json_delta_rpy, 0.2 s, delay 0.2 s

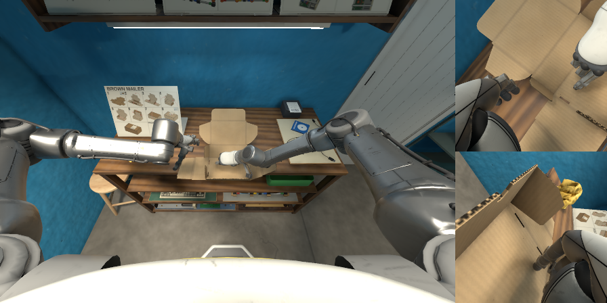R 591 6 834, 44 1 -90, 6 100 4, 71, tips 9 -10 132, 17 108 136, 6 47 80, -11 44 71. L 531 186 970, -20 14 -97, -93 28 23, 104, tips 6 39 115, 25 -143 111, 6 -143 112, -12 -144 108. Base. Head 0 52. Camera 127 3 1544, 61 0 -79, 0 -100 0

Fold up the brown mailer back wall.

{"right": {"position": {"x": 0.0, "y": -0.4, "z": 0.0}, "grip": 0.54}, "left": {"position": {"x": 11.4, "y": -2.4, "z": 2.0}, "rotation": {"roll": -1.4, "pitch": 5.0, "yaw": 0.5}}}
